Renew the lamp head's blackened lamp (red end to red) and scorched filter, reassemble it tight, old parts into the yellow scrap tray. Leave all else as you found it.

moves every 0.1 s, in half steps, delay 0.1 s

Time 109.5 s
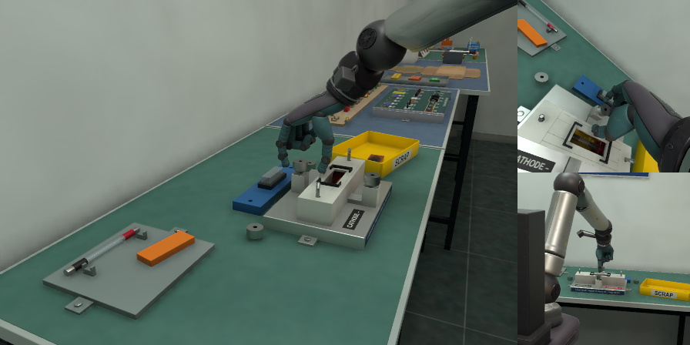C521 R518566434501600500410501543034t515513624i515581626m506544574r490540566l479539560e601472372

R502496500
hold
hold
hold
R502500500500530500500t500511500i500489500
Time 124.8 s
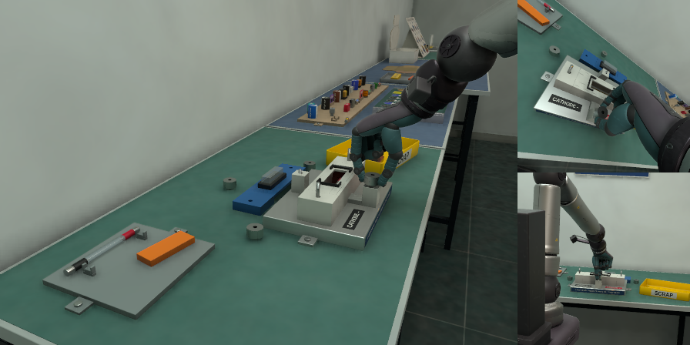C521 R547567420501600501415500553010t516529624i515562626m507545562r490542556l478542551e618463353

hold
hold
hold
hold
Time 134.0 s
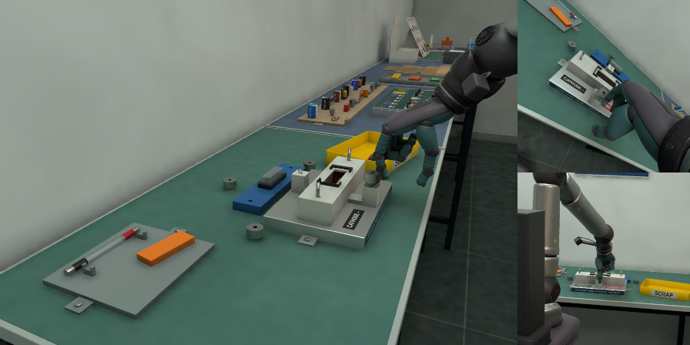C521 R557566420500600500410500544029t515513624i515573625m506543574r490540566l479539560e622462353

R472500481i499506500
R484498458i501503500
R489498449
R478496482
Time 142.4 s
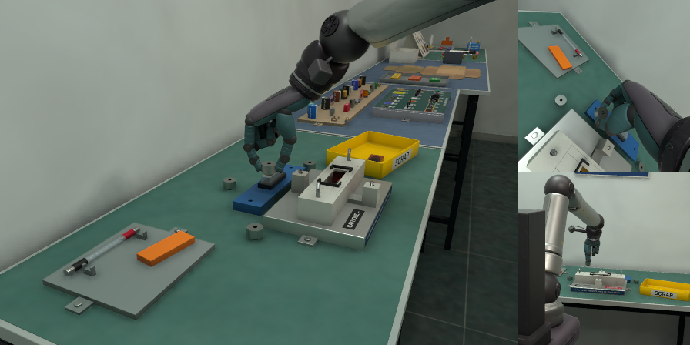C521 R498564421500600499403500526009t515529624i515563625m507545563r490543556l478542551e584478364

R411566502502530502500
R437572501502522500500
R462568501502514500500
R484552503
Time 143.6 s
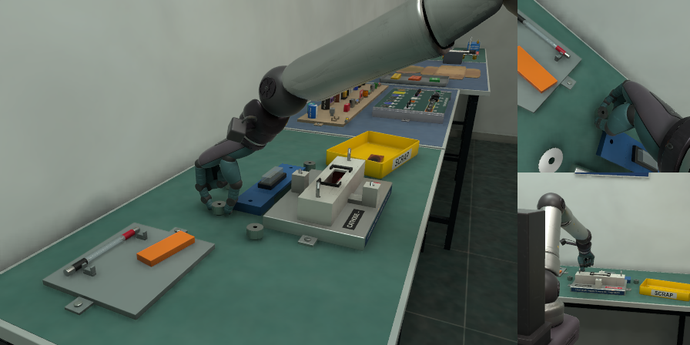C521 R481582422500600500410500543010t515529624i515564625m507545563r490543556l478542551e570491363

hold
R504500501
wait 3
R502496500t500506499i501494499
R502492500t500502500i500498500
Rt500499500i500501500
Rt500497500i500503500
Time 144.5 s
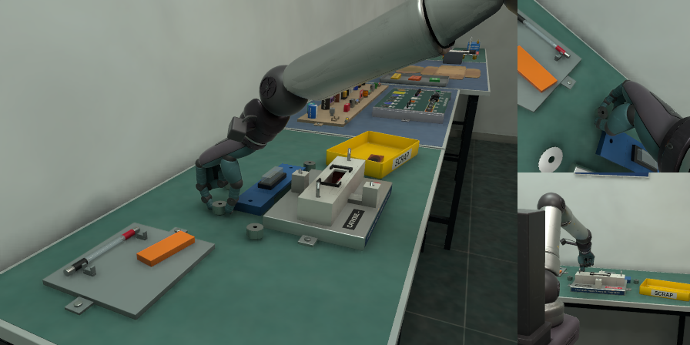C521 R481581422500600500410500543012t515528624i515565626m507545563r490543556l478542551e570491363

Rt500495500i500505500
R502496502t500490500i500510500m500499505r500498504l500498504
Rt500492500i500508500m500499506r500499504l500499503
Rt500495500m500500506r500498507l501498506
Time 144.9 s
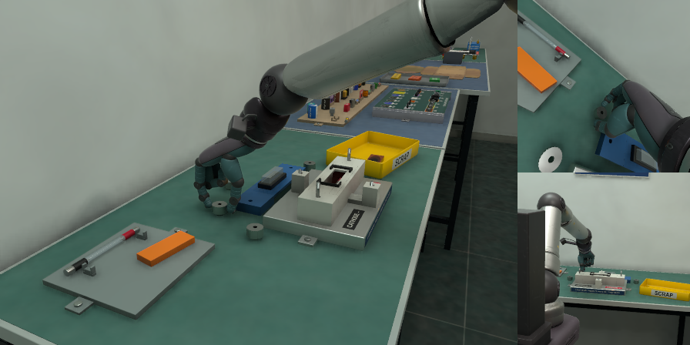C521 R481581422500600500410500543024t515520624i515573626m507544566r490541559l478540553e570491363

Rm500500506l501499503
R506484501t500491500i500510500m500500505r500500504l500500502
R510458500m500499504r500500502l500500502
R531430503r500500502
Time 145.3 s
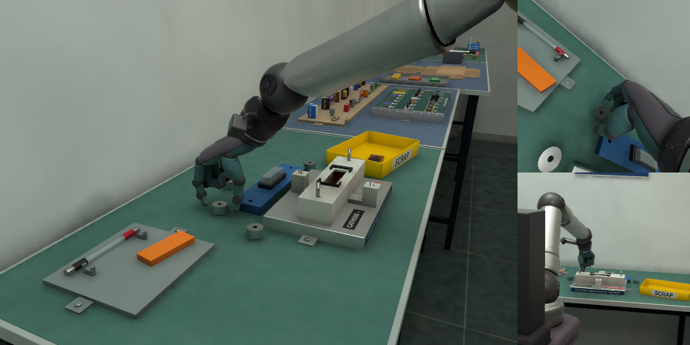C521 R482580422500600500410500543032t515515625i515579626m507544572r490541563l478540556e570490363

R558412506r500500502
R589414510m500500501r500500502l501500502
R612426512
R626446514
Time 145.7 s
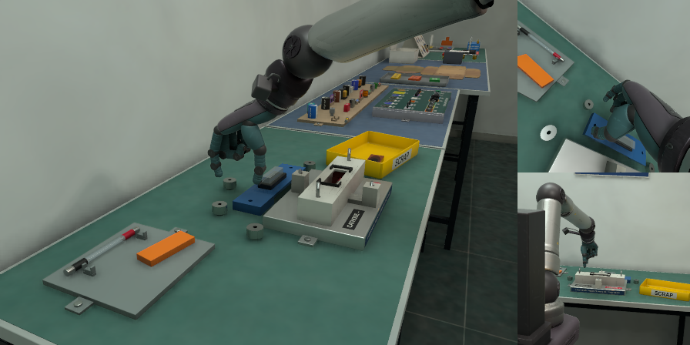C521 R495564424500600500410500544039t515510624i515584626m507543574r490541566l479539559e583479360

R632464513e587444488
R637482514
R639498516
R626516514
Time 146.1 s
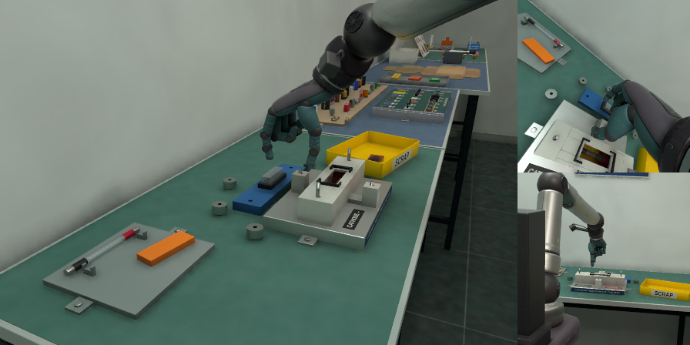C521 R518560426500600500410499543039t515509624i515584626m507543574r490541566l479539559e599469358

R604536512
R568548506
R535550504
R514538501
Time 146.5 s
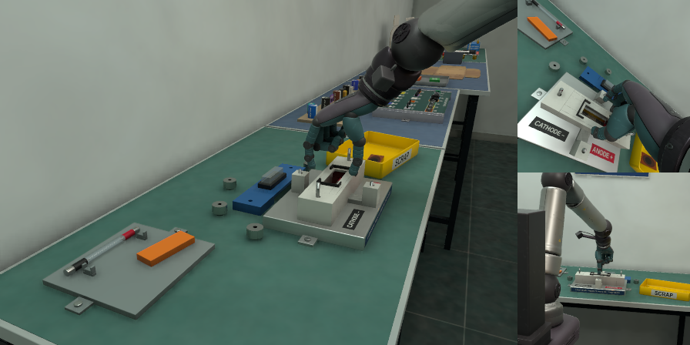C521 R532567427500600500410500544039t515509624i515584626m507543574r490541566l479539559e605467361

R504522499
hold
hold
hold
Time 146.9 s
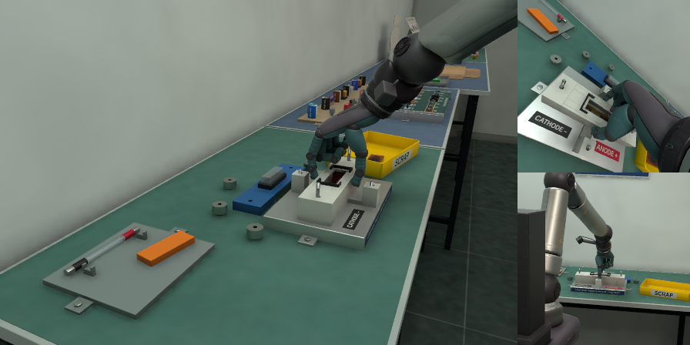C521 R533570427500600500410500543039t515509624i515584626m507543574r490541566l479539559e605468362

R502498500
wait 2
R502502500t500505500i500496500
R502508500
Ri500496500
Rt500499500i500495500
Rt501504500
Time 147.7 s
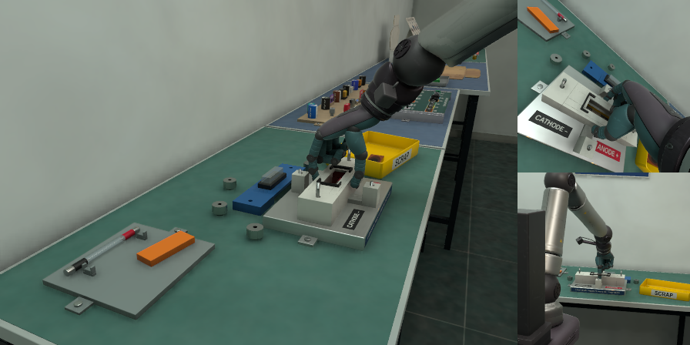C521 R533571427500600500410500543035t515512624i515581626m507543574r490541566l479539559e604468362

Rt501516498i501485498m500500497r500500497l500500498
Rt502528495i503475495
Rt502530494i503473494m500500497r500500497l501500497
Rt502531493i503471493m500500497r500500497
Rm500500497r500500497l501501498
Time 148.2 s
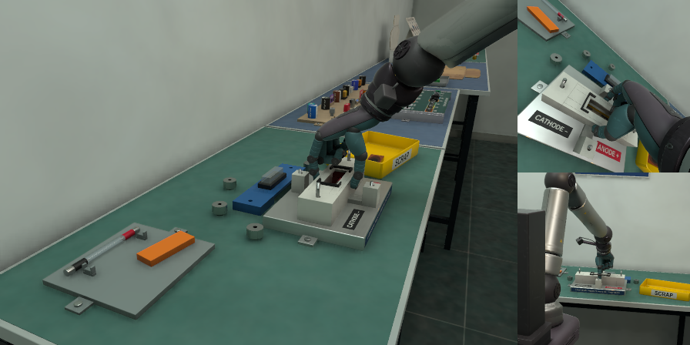C521 R533571427500600500410500543033t515513624i515579625m507543571r490541563l479539557e604468363

Rm500500497l501500498
Rm500500497r500500497l500500498
hold
R502496502i504470493m500500497r500501497l500500498
R502482500
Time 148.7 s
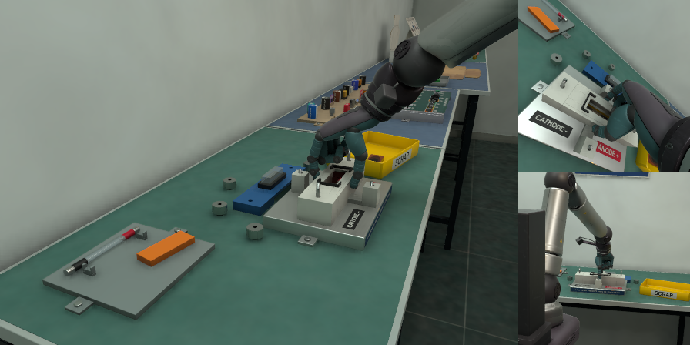C521 R533571427500600500410500543032t514514624i514579625m507543567r490540559l479540554e604468363

R500464500m500500497r500501498l500501498
R500444500
R502432500
R502428500m500501499r500501499l500501499
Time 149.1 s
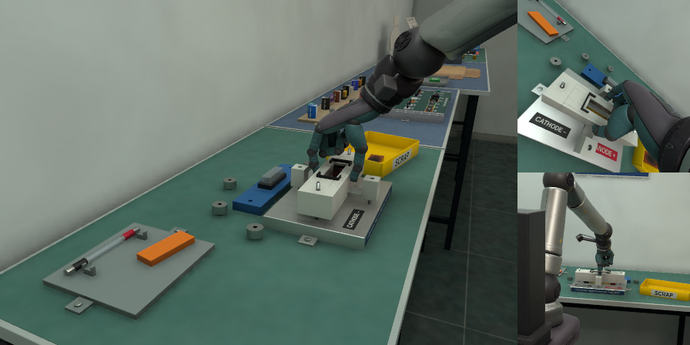C521 R533565427500600500410500543032t515514624i515579625m507543564r490541557l478541552e606466359

R502430500
R502442500
R502456502
hold
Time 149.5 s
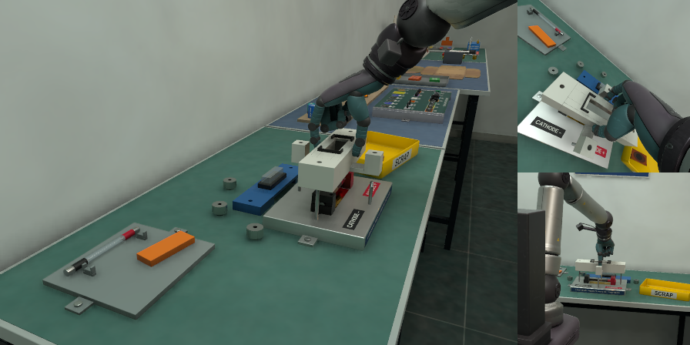C521 R532554427500600500410500543033t515514624i515579625m507544563r490542556l478541551e609465356

R502486500
hold
hold
hold
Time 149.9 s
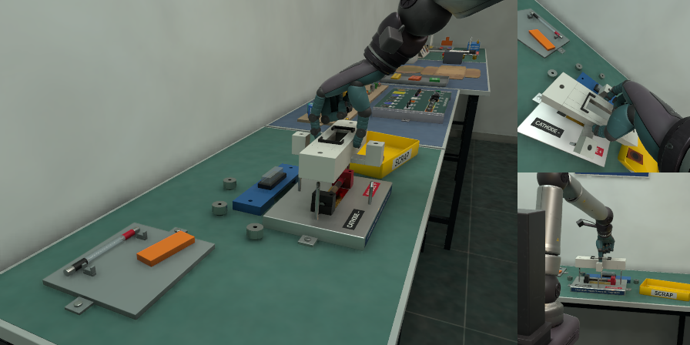C521 R532552427500600500410500543033t515514624i515579625m507544563r490542556l478541551e610465356

R493490481
R482482458
R466474427
R458472404
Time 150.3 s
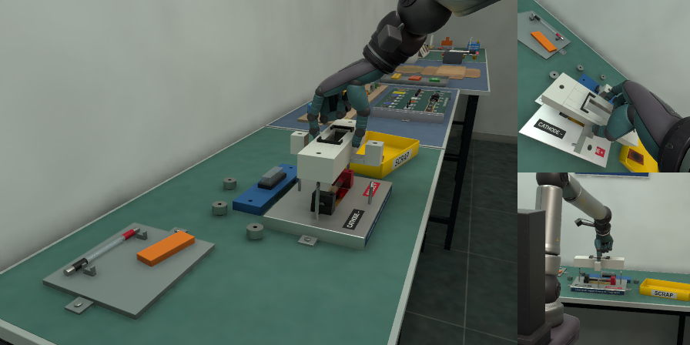C521 R531551424500600500410500543033t514514624i515579625m507544563r490542556l478541551e611464354

R452474391
R449480385
R447486386
R447492386
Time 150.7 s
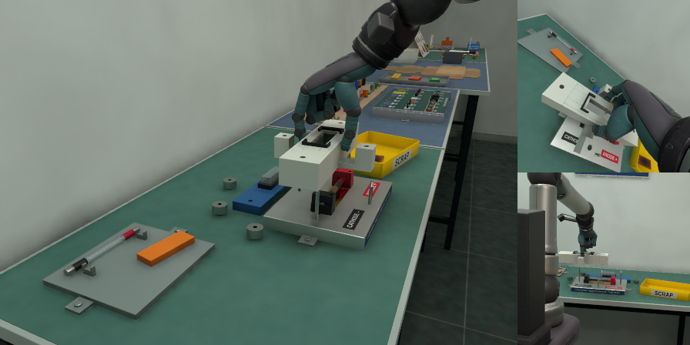C521 R521547404500600500410500543033t515514624i515579625m507544563r490542556l478541551e614463346

R449500385e492502467
R449510385498502500500
R449524387
R453536395
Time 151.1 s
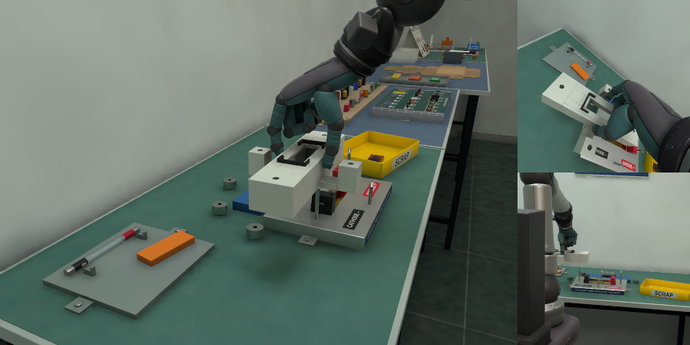C521 R512548384500600500410500544033t515514624i515579625m507544563r490542556l478541551e612463341

R459560408
R468578424
R481592449
R491592473
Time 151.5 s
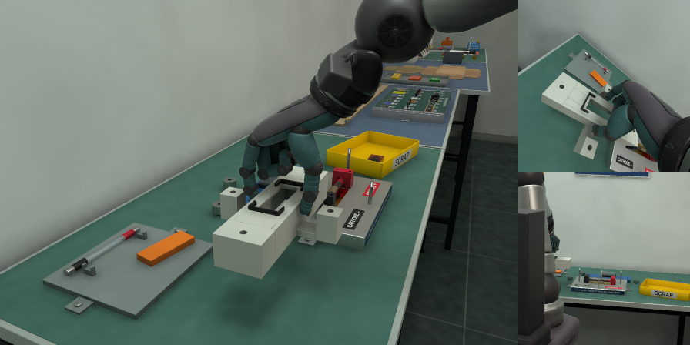C521 R504558370500600500410500544033t515514624i515579625m507544563r490542556l478541551e606465336

R498580490
R502566500
R502544502
R504528499
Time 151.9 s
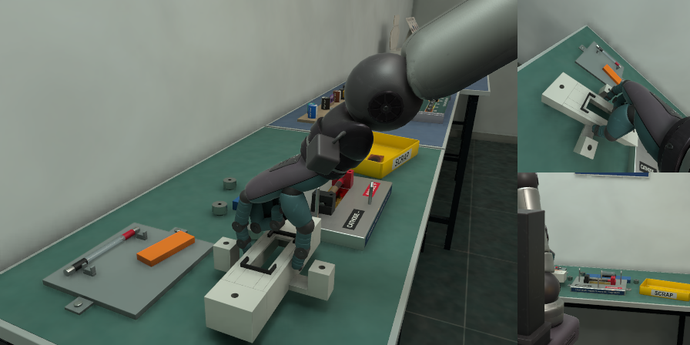C521 R503574366500600500410500544033t514514624i515579625m507544563r490542556l478541551e596469334

hold
hold
hold
hold
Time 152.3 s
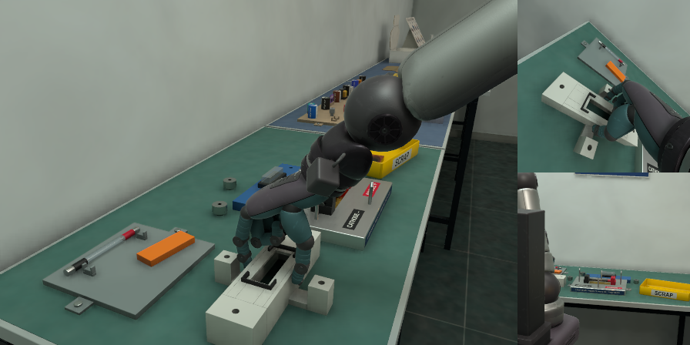C521 R503577366500600500410500544033t515514624i515579625m507544563r490542556l478541551e595470334

hold
R502494502t501515498i501484498
R502492502t500499500i500499500
R502490502t500498500i500502500
R502492500t500496500i500504500
Rt500495500i500506500m500499503r500499502l500499501
Rm500500506r500499504l500499504
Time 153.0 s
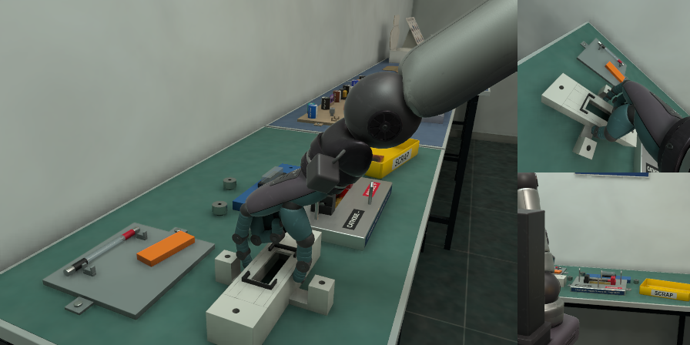C521 R503576366500600500410500544038t514510624i515582626m507544563r490542556l478541551e595470334

Rt500499500i500501500m500498507l500499503
R502496502m500500506r500499507l501499505
R504478501t501502500m500500505r500499505
R505458505m500501504r500499505l500500503
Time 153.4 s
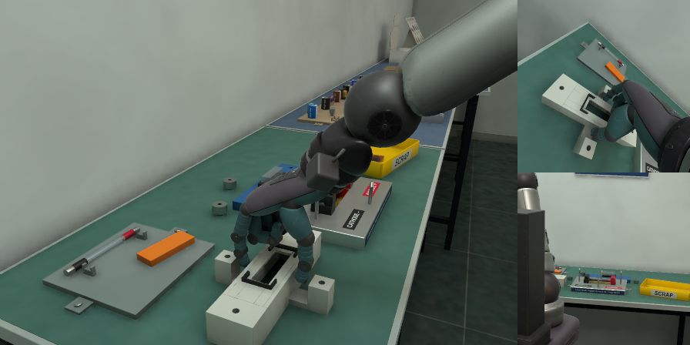C521 R503575366500600499410500544041t514508624i515585626m507543571r490540563l478540556e596469334

R515446526l500500502
R528448554
R544462586l501499502
R553476604
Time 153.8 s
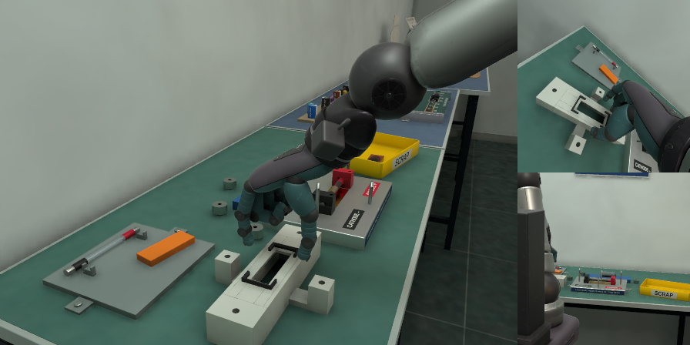C521 R505568370500600500410500544040t515509624i515585626m507544574r490540566l478540558e601467337

R557488614
R557494616
R559500615
R559506613
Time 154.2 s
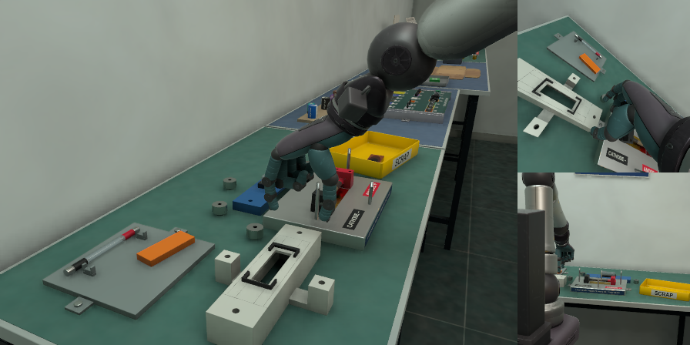C521 R515565391500600499410500544040t515509624i515585626m507544574r490540566l479539560e607465349

R556514608
R550522599502498500500
R537526572
R525524546
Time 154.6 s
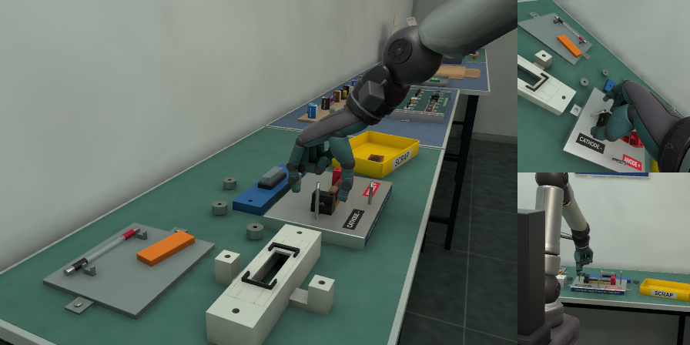C521 R523567408500600499410500544040t515509624i515585626m507544574r490540566l479539560e609465357

R512516520
hold
hold
hold
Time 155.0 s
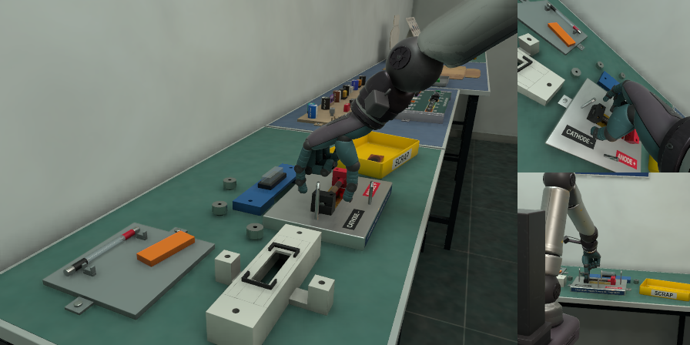C521 R526571414500600500410500543040t515509624i515585626m507544574r490540566l479539560e609466361

hold
R502504500t500504500i500496500
R500508500
Rt500504500i500496500
Rt500504500i500495500
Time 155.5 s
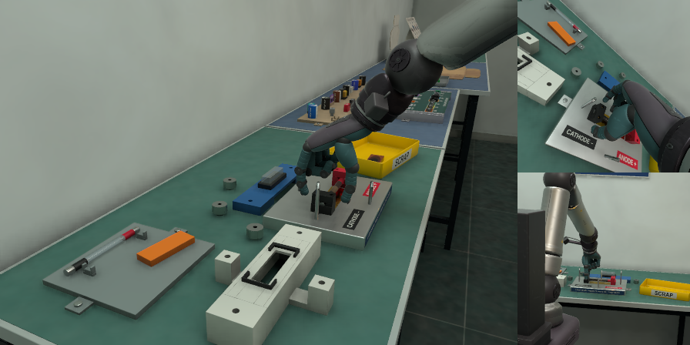C521 R526572414500600500410500543035t515512624i515581626m507544574r490540566l479539560e608467361

Ri500495500
Rt500503500i500495500
Rt500504500i500494500
Rt500504500i500494500
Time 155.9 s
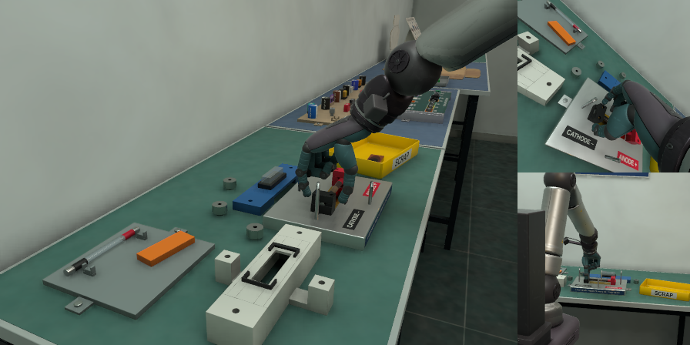C521 R526572414500600500410500543028t515516624i515575626m507544574r490540566l479539560e608467362

Rt500504500i500494500
Rt500504500i500494500
Rt500504500i500494500
Rt500504500i500499500
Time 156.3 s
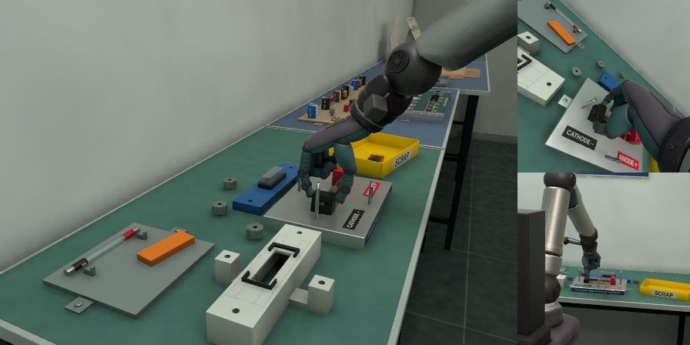C521 R526572414500600500410500543021t515521624i515570626m507544574r490540566l479539560e608467362

Rt499505500
Rt500507499i501489498
Rt502523493i504471490m500500498r500501498l500500498
Rt504537485i507458480m500500497r500500497
Rt505542481i509455476m500500497l501500497
Rt505542481m500500497r500500497l501501497
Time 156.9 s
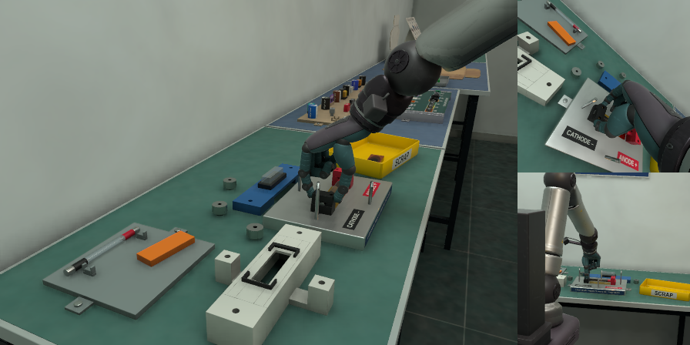C521 R526572414500600500410500543017t515524624i515568626m507544572r490540564l479539558e608467362

R502496500m500500497r500500497
R502494500i509455476m500500497r500500497l500500498
R502490500m500500497r500500497l500500498
R502488500
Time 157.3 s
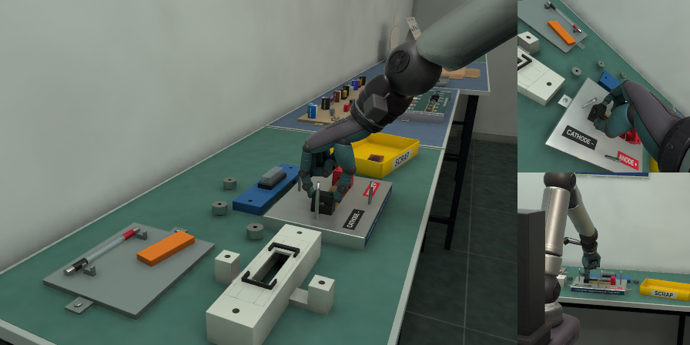C521 R526572414500600500410500543016t516525624i515568626m507544568r491540561l479539555e608467362

R502486502m500500497r500500497l500501498
R502486502
R502490500t504540482m500500497r499501498l500501498
hold
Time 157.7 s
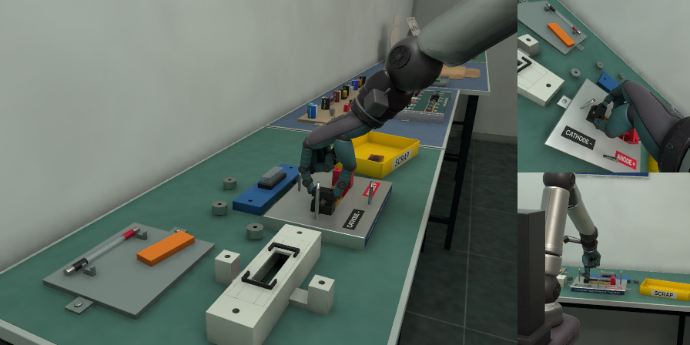C521 R526570414500600500410500543016t516525624i514569626m507544565r491540558l479540553e609466361

R502496500
R502494500m500501499r500501499l500501499
hold
R502494500
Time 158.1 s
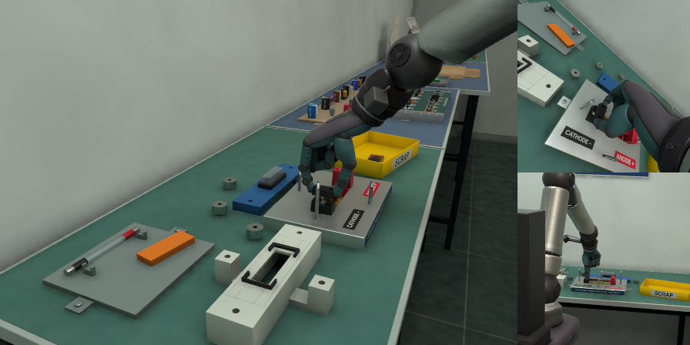C521 R526569414500600500410500543016t516525624i514569626m507544563r490541557l478541551e609466360

R502494500r500502499
R502494500
hold
hold
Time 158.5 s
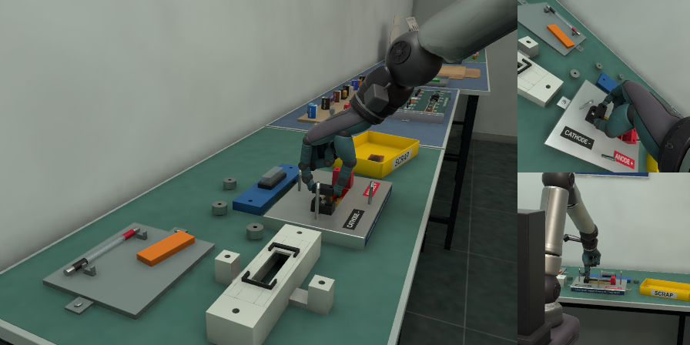C521 R526569414500600500410500543016t516525624i514569626m507545563r490543556l478542551e609466360

hold
R500472500t503534487i508460482
R492444499t502529489i507464485
R463428497t501526491i506467487
R430436492t501524492i505470489
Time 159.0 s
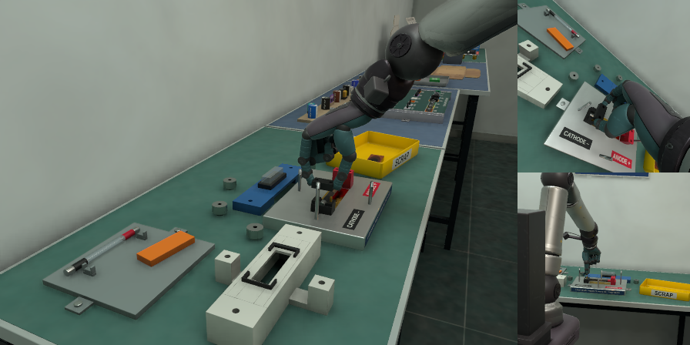C521 R525565414500600500410500543017t516525624i514568626m507545563r490543556l478542551e610465359

R397470490t501524493i505472490
R380506489t502523494i505473491
R376538490t502522494i505474492e395546513
R378558489i503476492
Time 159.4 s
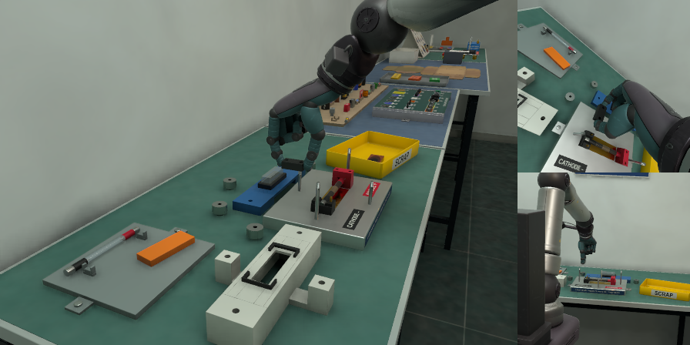C521 R510558413501600500410501543018t515522624i516567626m507545563r490543556l478542551e602468358

R386574488t502523494i501478492
R397584490t503522494
R419584492
R444576494i504478493
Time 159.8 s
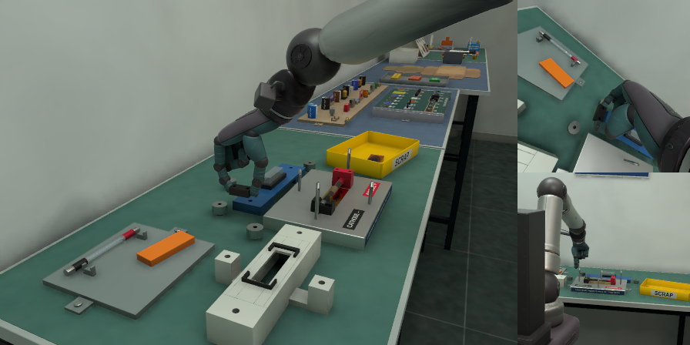C521 R487572411501600500410501543019t515522624i515566626m507545563r490543556l478542551e579482361

R471558497
R487536498
R498518500
hold
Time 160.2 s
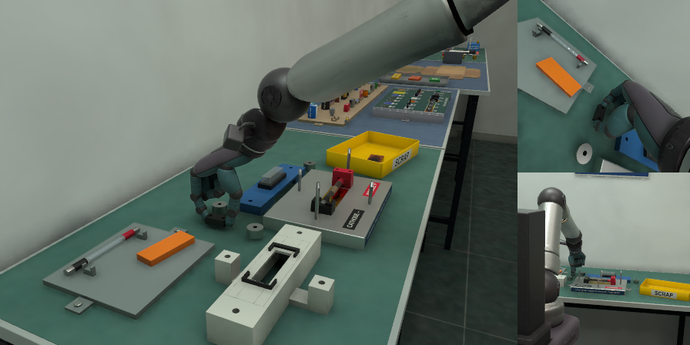C521 R481582410501600500410501543019t515522624i516567626m507545563r490543556l478542551e574486363

hold
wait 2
R504496501t501511498i501489497
R504492501t500501500i500500501
Rt500498500i500502500
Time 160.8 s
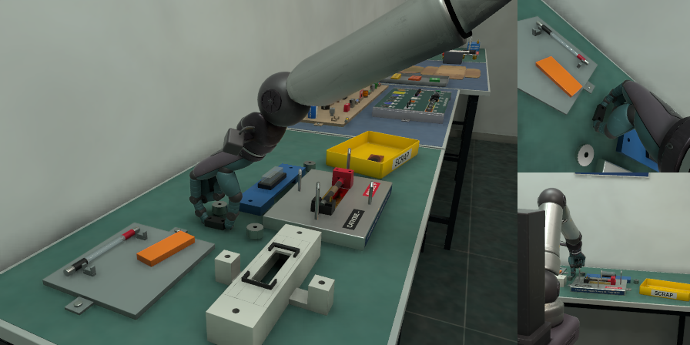C521 R481582410500600500410500543020t515521624i516567626m507545563r490543556l478542551e574486363

Rt500496500i500504500
R502496500t500491500i500511499m500499503r500499502l500499501
Ri500511499m500499506r500497503l501497503
Rt500498500i500507499r500498506l501498505
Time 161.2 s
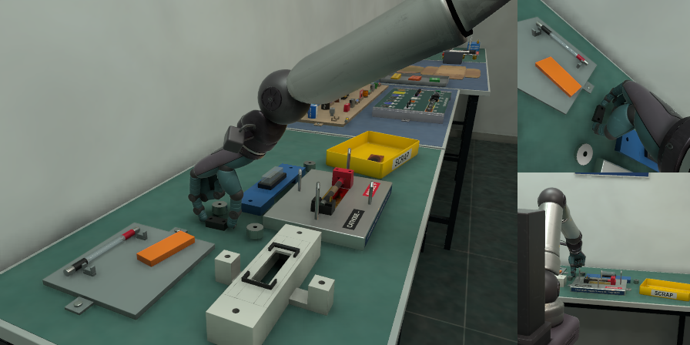C521 R481581410500600500410500543031t515514625i516577626m507544566r490542557l478541552e574486363

Ri500501500m499500506r500499504l500499503
R504494501t500503500i499499500m499500506r500500503l500500502
R509476503r500500502l500500502
R520454509r500500502
